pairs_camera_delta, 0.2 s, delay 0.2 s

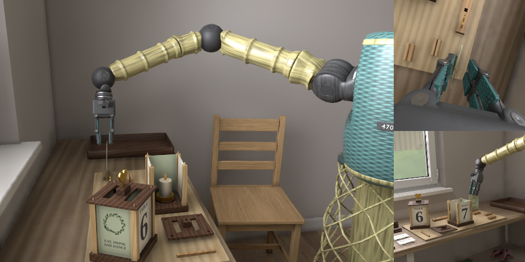R -339 32 1231, 5 100 -8, -97 3 -23, 28. Base. Camera 1275, 3 -96 -26

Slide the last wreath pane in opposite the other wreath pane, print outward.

position x=+3 y=+0 z=-3 rotation rx=+0.1 ry=+0.1 rz=-0.1 | base forward=+0 left=+0 turn_left=+0.0
